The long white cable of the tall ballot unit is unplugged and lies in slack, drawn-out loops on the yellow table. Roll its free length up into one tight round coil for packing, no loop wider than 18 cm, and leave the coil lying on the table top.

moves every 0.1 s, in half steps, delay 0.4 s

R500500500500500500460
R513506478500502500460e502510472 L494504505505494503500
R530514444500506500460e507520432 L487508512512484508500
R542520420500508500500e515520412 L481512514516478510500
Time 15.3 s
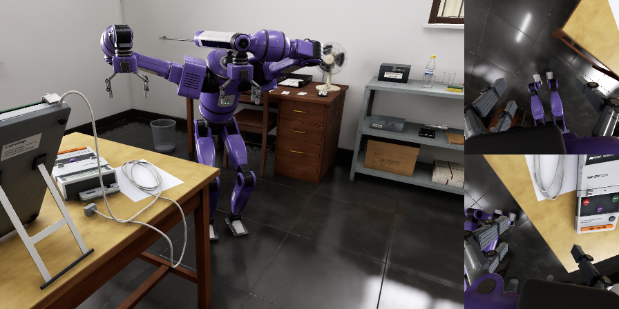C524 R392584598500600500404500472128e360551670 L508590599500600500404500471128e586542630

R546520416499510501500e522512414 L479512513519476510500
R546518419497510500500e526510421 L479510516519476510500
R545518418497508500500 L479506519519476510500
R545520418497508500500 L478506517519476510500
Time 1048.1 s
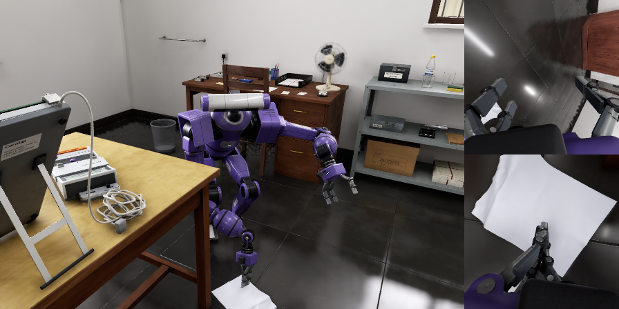C524 R520832591496591459416519551000e455735646 L634702593532571437550431447128e631669714

R470494498521518493540
R472494496521518493538
R474496496521516493500
R477498495519514493500e484496482
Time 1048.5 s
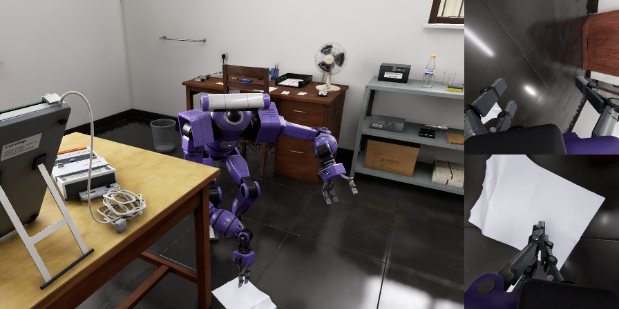C524 R516829591496595471422515561008e451735645 L634702593532571437550431447128e631669714

R478506495517512496500
R479514493512510498500
R484518496510508497500
R486520496508506499500
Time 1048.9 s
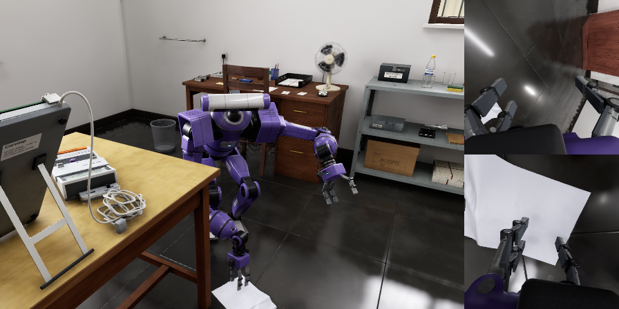C524 R510828590498599487431508572066e448734644 L634702593532571437550431447128e631669714

R492520497504504499500
R494520497502502500500
R496518497
R500514498
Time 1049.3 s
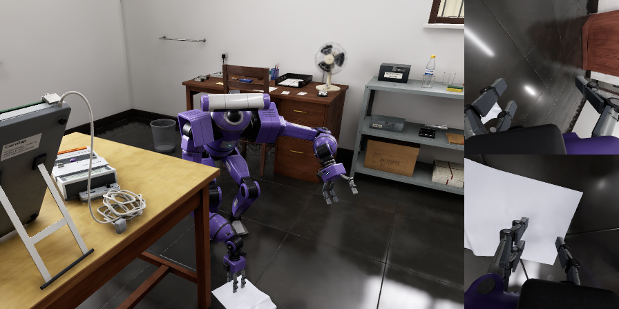C524 R506830589500600498438502578066e447734640 L634702593532571437550431447128e631669714

R500514500
R500512500
hold
hold
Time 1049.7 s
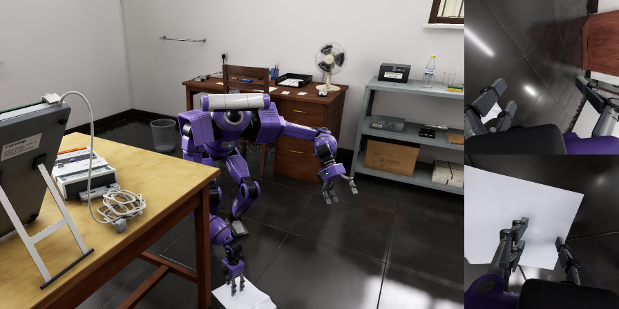C524 R504834588500600500439500579066e449733638 L634702593532571438550431447128e631669714

hold
hold
hold
R500502500
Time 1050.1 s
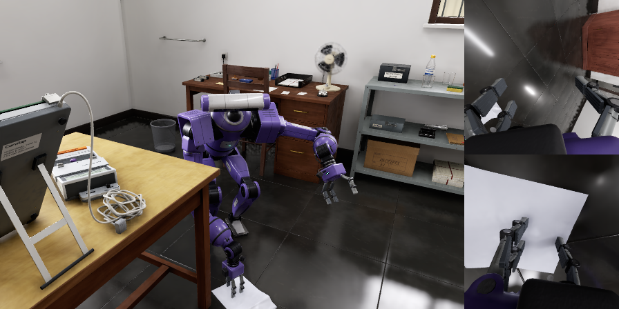C524 R504837588500600500439500579066e450733638 L634702593532571437550431447128e631669714

R500506500
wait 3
R500504500500500500490
R500502500500500500490
R500502500500500500490
hold
hold
R500502502500500500490
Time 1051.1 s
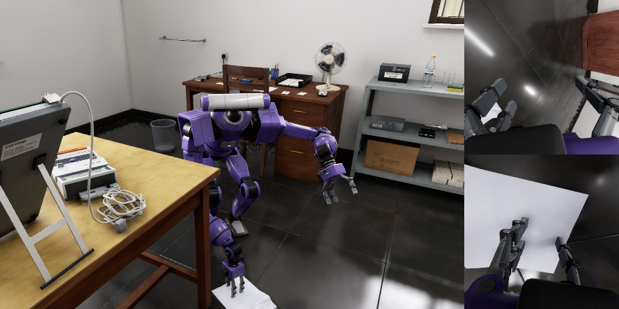C524 R504837588500600500439500579066e451733638 L634702593532571437550431447128e631669714

R500504502500500500490
R500504502500500500490
R500504500500500500490
hold
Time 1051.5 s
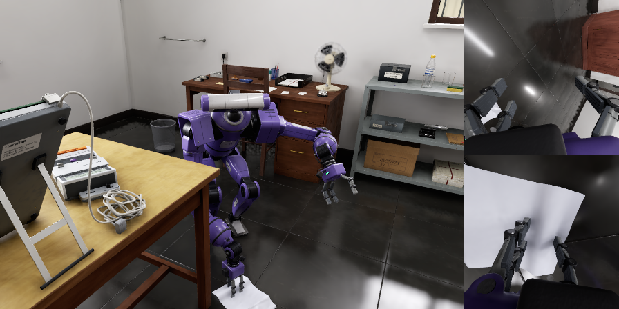C524 R504837588500600500439500579055e451733638 L634702593532571437550431447128e631669714

R498506502500500500497
R498506502
hold
R500506502500500500497
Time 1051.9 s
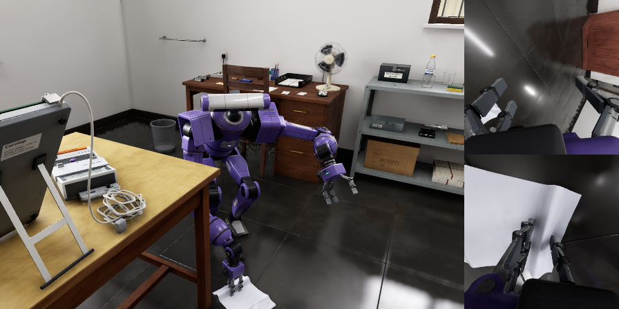C524 R505836588500600500439500579039e451733638 L634702593532571437550431447128e631669714

hold
hold
hold
hold
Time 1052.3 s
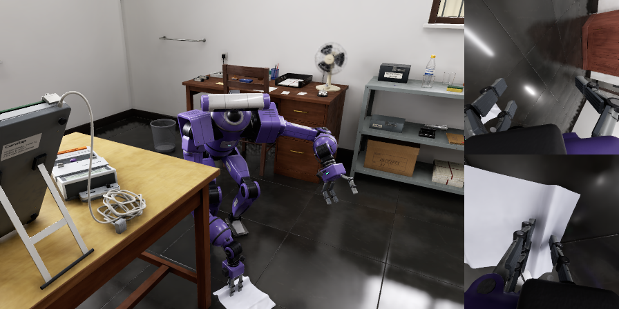C524 R504836588500600500439500579037e451733638 L634702593532571437550431447128e631669714

hold
R498506502500500500490
R498506502500500500490
R500506502500500500490
hold
R500506500500500500490
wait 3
R498506502500500500490
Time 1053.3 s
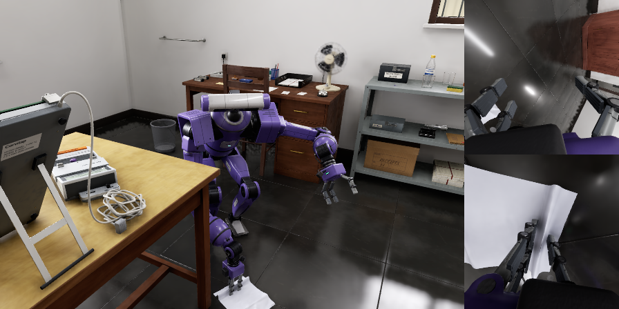C524 R504836588500600500439500579026e451733638 L634702593532571437550431447128e631669714

R498506502500500500490
R498506502500500500494
hold
hold
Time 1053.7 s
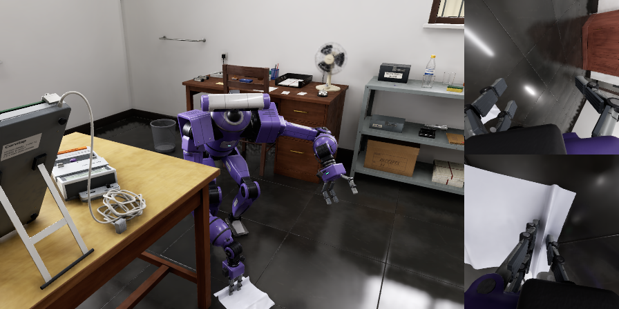C524 R505837588500600500439500579022e451733638 L634702593532571437550431447128e631669714

hold
R500504500500500500495
hold
R502504500
hold
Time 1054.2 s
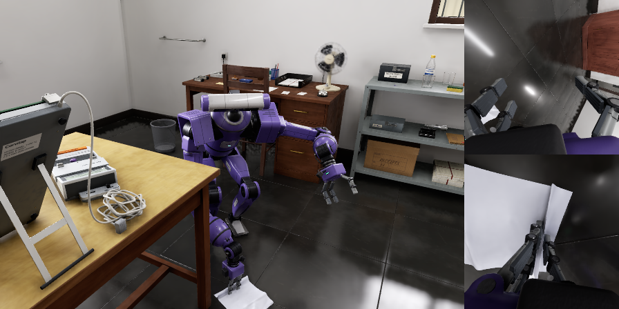C524 R504837588500600500439500579009e451733638 L634702593532571437550431447128e631669714

hold
hold
hold
hold
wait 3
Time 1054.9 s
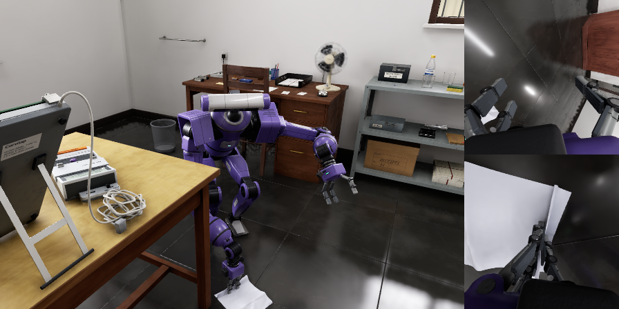C524 R504837588500600500439500579000e451733638 L634702593532571437550431447128e631669714

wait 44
R500502500
R500498500
R500490500
R500482500
R500480500
R502472500
R504460501496500497500
R506452499494500497500e468500512
R506450499494500497500
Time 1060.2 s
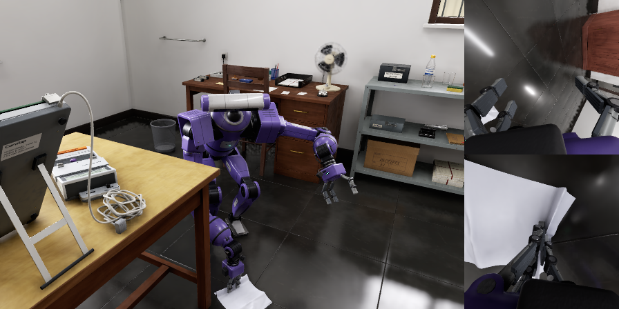C524 R504835588500600500439500579000e449733639 L634702593532571437550431447128e631669714

R508450499496500497500
R506450499496502497500
R504462499496502499500
R502482498498500500500
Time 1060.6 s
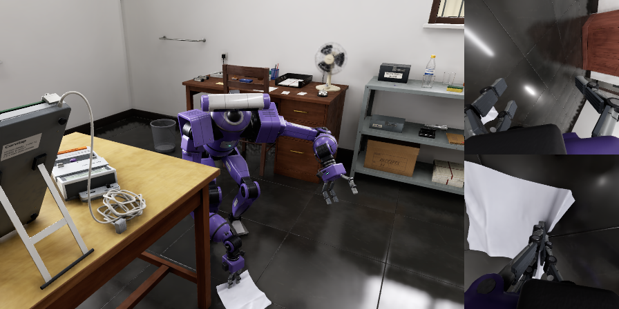C524 R505827588502600498439503579000e445734641 L634702593532571437550431447128e631669714

hold
hold
R502500500
hold
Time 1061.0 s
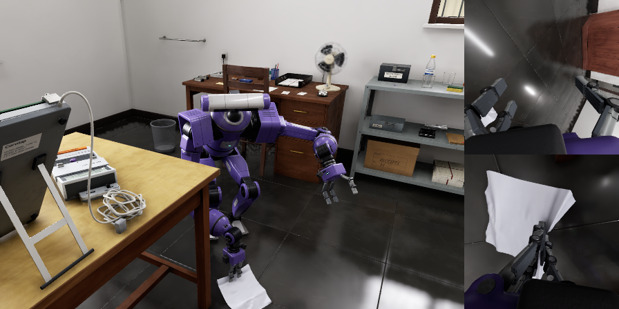C524 R506816588504600494440507579000e441734643 L634702593532571437550431447128e631669714

R504500501
hold
hold
hold
hold
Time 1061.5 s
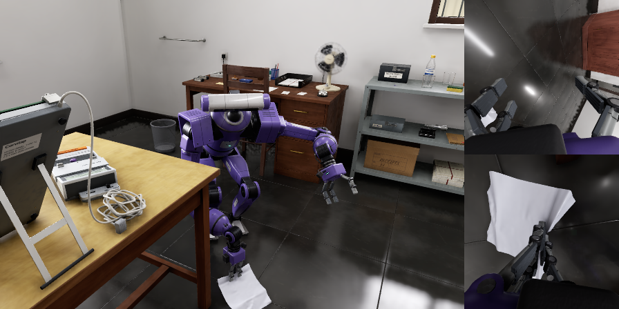C524 R506816588504600494439507579000e441734643 L634702593532571437550431447128e631669714

hold
E499499
E493485
E483461
E474441
E473439
E481457
hold
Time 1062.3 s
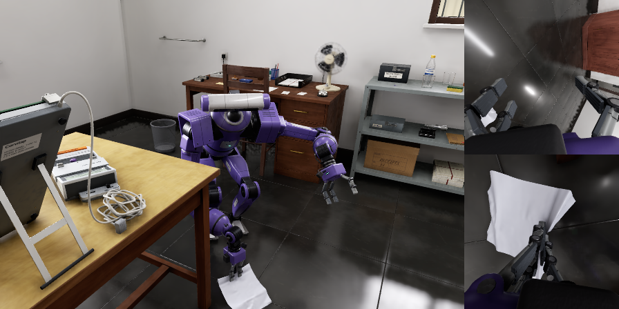C524 R507816588504600494439507579000e441734643 L634702593532571437550431447128e631669714

hold
hold
hold
hold
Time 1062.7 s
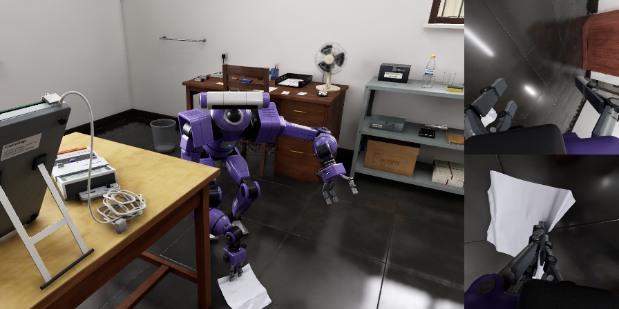C524 R507816588504600494439507579000e441734643 L634702593532571437550431447128e631669714

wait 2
R500498500 L500496500
R500492500e506496512 L500490500e500494500
R500482500e512492518 L500484500e500488500
R500474502e512486518 L500476500e500480500
R498468500e510480518 L500468500e500472500
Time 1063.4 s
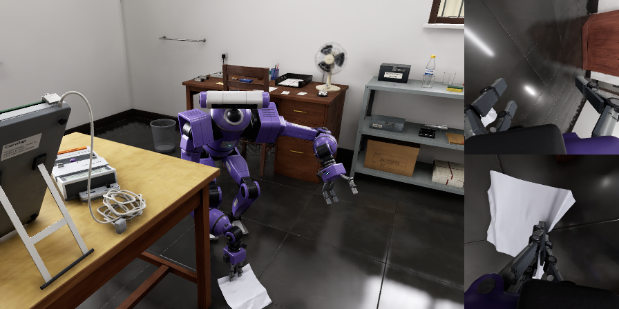C524 R507816588504600494439507579000e441734643 L634702593532571437550431447128e631669714

R500462500e512474518 L500458500e500466500
R500454498e512468516 L500452500e502460500
R502446498498500500500e512464516 L500446500e502454500
R502448498e510462512 L500448500e500454502
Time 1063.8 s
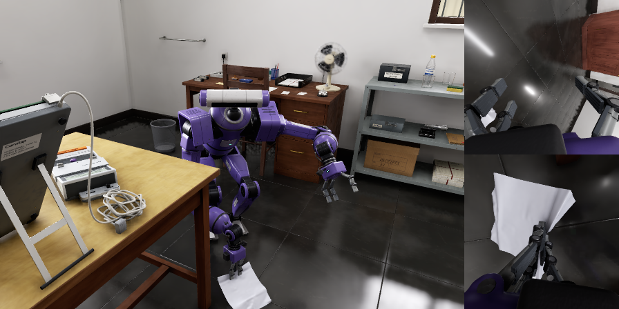C524 R507812588504600494439507579000e443732646 L634699593532571437550431447128e631666714

R500454498e510460510 L500452500498500500500e500454502
R500458498e512458508 L500456500e500454504
R502458500e510456508 L500458502e500452502
R500458500e510456508 L500458500e500452502
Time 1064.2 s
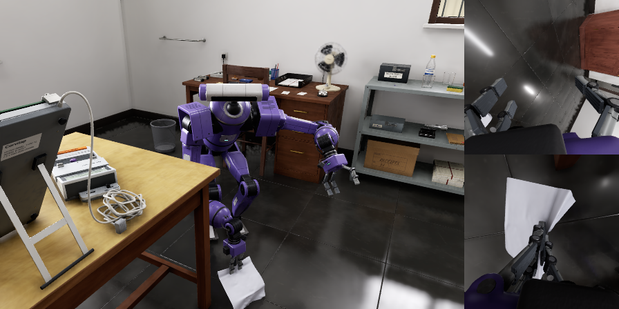C524 R507802588504600494439508579000e445725650 L634688593532571437550431447128e632658713

R500460500e510456508 L500460500e498454502
R500458498e510454506 L498458500e498454502
R500458498e508452506 L500458500e498452502
R500458500e508452506 L500458500e498450502
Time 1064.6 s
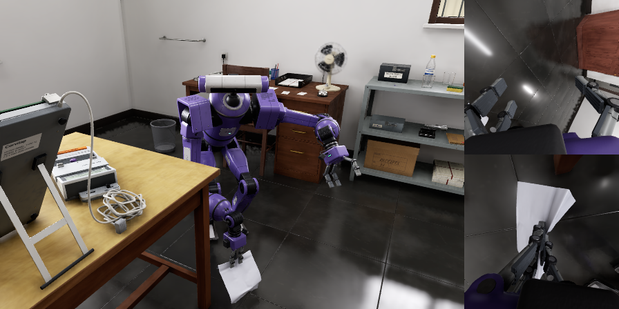C524 R507792588504600493439508579000e447716652 L634678593532571437550431448128e632647714

R500460500e508452506 L500460500e498452502
R500460500e508452506 L500460500e498452502
R500462500e508452506 L500462500e498454502
R500458500e508452506 L500458500e498452502
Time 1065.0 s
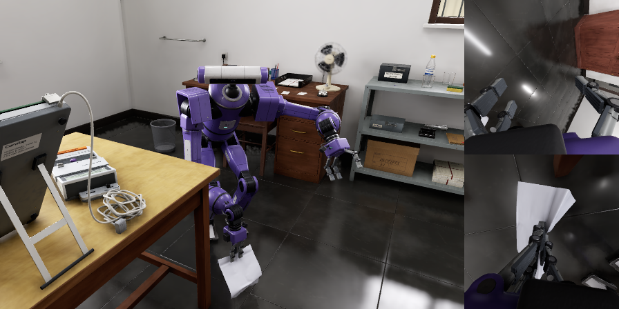C524 R507783587504600493439508579000e449706653 L634668593532570437550431448128e632637714

R500458500e508452506 L500458500e498452502
R500460500e508452504 L500460500e498454502
R500460500e508454504 L500460500e498454502
R500460500e508454504 L500460500e498456502
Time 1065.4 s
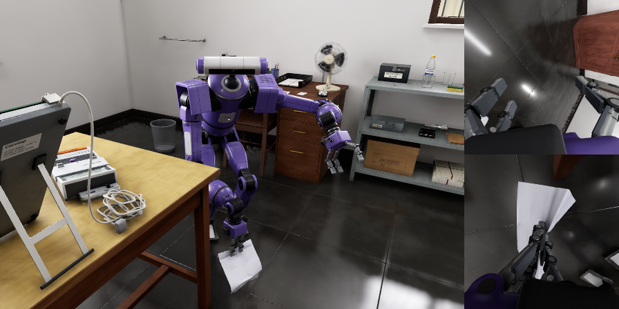C524 R507774587504600493439508579000e451695654 L634660593532571437550431448128e631626714

R500460500e508454506 L500460500e498456500
R500462500e508454504 L500460500e498458500
R500460500e506456504 L500460500e498456500
R500460500e506458504 L500460500e498456500
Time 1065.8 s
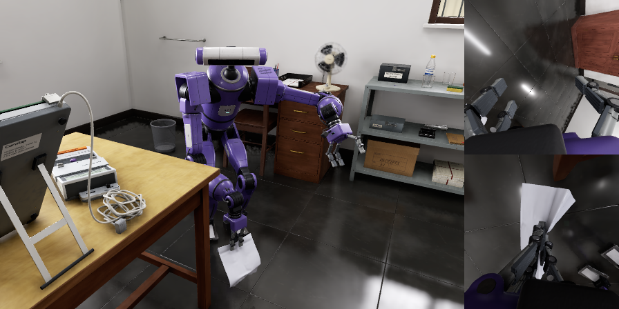C524 R507766587504600493439508579000e453685655 L634652593532571437550431448128e631616714

R500462500e508458504 L500464500e498460500
R500460500e508458504 L500462498e498460500
R500460500e506458504 L500462498e498460500
R500462500e506458504 L500460500e498458500
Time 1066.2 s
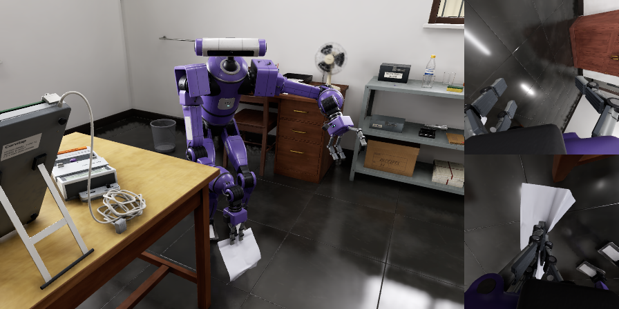C524 R507756587504600493439508579000e455675656 L634642593532571437550431448128e630606715

R500462502e508458504 L500462502e498460500
R500460502e508458506 L500460500e498458500
R500460502e508458504 L500460500e500458500
R500460502e508458504 L500460500e500458500
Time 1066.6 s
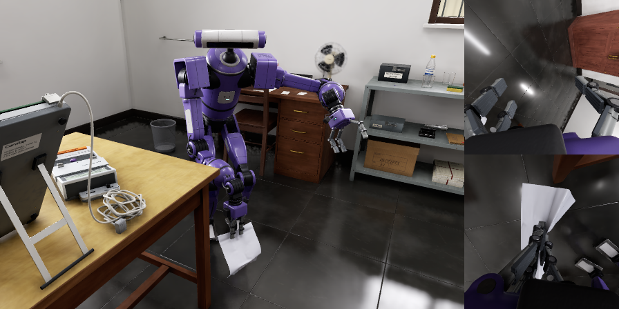C524 R507747587504600493439508579000e456666657 L634633593532570437550431448128e630597714

R500464500e510458504 L500464500e498460500
R500470500e512458502 L500470500e498464500
R500478502e510466502 L500478500502500500500e498470500
R498484502e510480504 L500486500e500478498
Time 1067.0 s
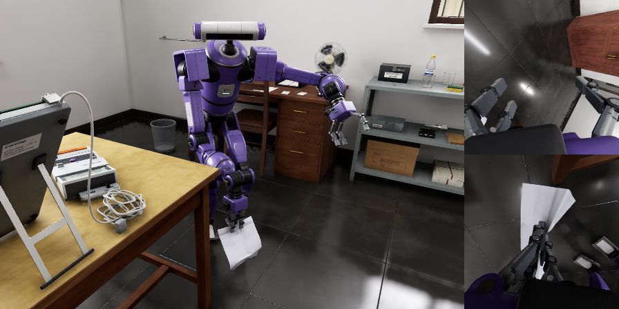C524 R507739587504600493439508579000e458657659 L634625593532571437550431448128e630588715

R498492502502500500500e508494506
hold
hold
hold
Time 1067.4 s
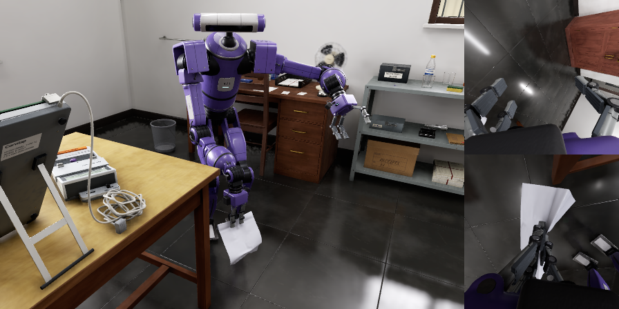C524 R507732588504600493439508579000e460648659 L634618593532571437550431448128e629580714

R500498500
hold
R500500500
hold
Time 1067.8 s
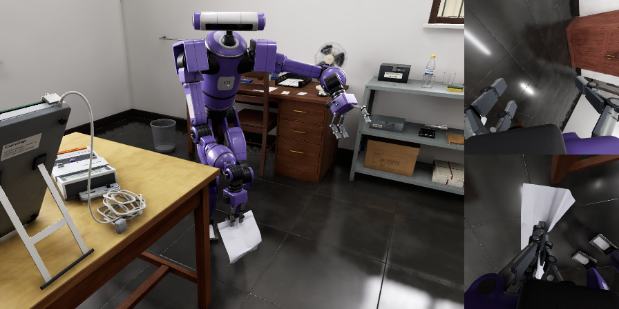C524 R507731588504600494439507579000e461647660 L634617593532571437550431447128e630579714

hold
hold
hold
R526478490492498496500
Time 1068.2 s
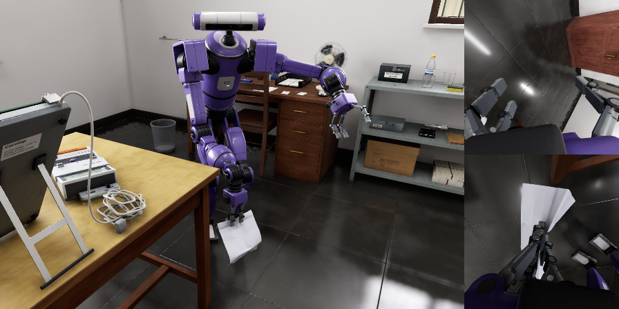C524 R507731588504600494439507579000e461647660 L634617593532571437550431447128e630579714

R554456481486498492500
R564448477484498490500
R564450477486498490500
R562450477486496490500
R562450477484496490500
R564450477484498490500
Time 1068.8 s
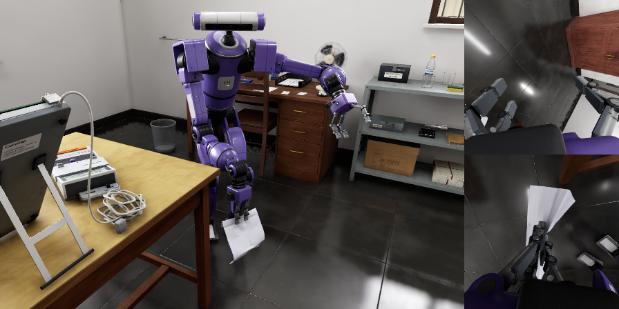C524 R514725585508599487439515578000e462647661 L634617593532571437550431447128e630579714

R562448477484498490500
R558446477484496490500
R554442477486496490500
R544432471486498490500
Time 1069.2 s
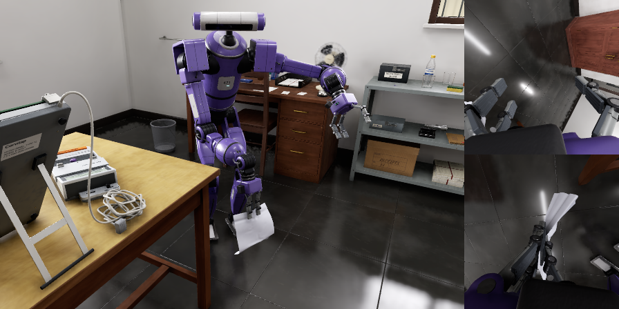C524 R528714581516596477439528574000e467646662 L634617593532571437550431447128e630579714

R536426469486498490500e508494486
R530420468486496492500e504494482
R526416466486496492500
R524416466488498492500
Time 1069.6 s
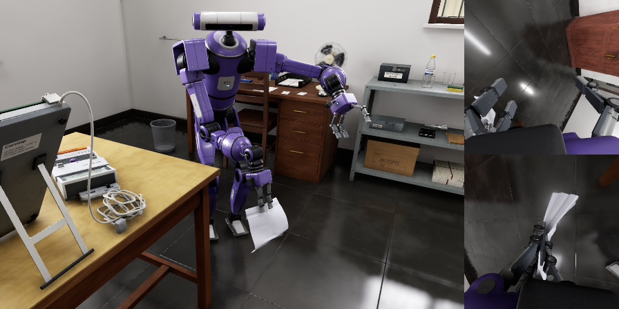C524 R541702575524591467440541569000e472645661 L634617593532571437550431447128e630579714

R524416466488498492500
R527414464486496492500
R524414466488496490500
R524414466488498490500e510484468
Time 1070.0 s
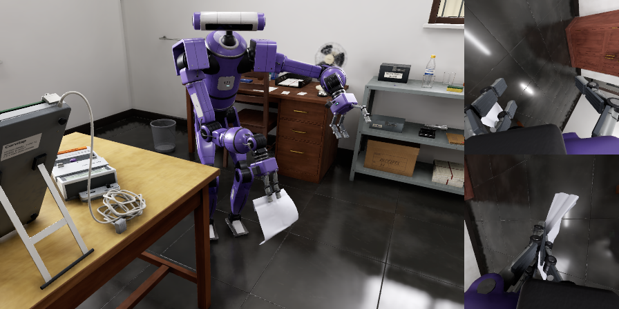C524 R547684568531586459442551563000e474643658 L634617593532571437550431447128e630579714

R524414466486498492500
R521414464486498494500
R512414466488498492500
R500414468492498492500
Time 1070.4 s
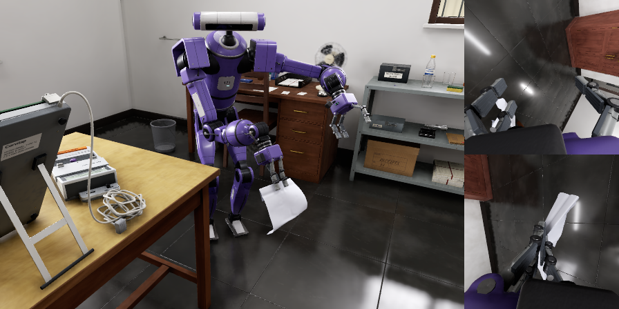C524 R553665561538579452444561556000e477641653 L634617593532571437550431447128e630579714

R488414468494498494500
R480412468494498496500e499478456
R476412470494498496500e495478454
R474412470494498496500
